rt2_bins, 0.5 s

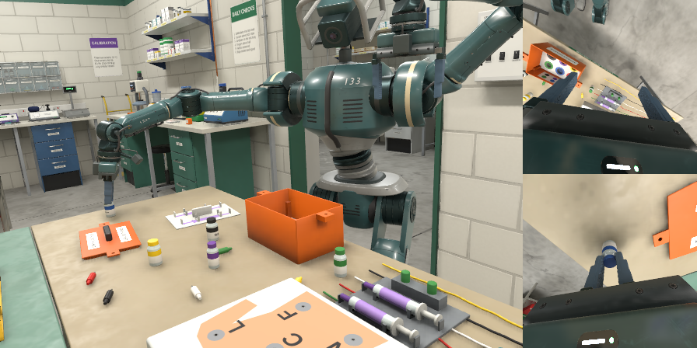R 522 -568 56, 13 -11 -99, 65 76 0, 22. L 321 265 333, 0 0 -100, 0 100 0, 110. Base. Camera 1174 509 383, -78 -58 -24, -58 81 -7

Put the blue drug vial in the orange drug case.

0 122 193 163 128 128 128 225 128 128 128 128 128 128 0 128 128 128
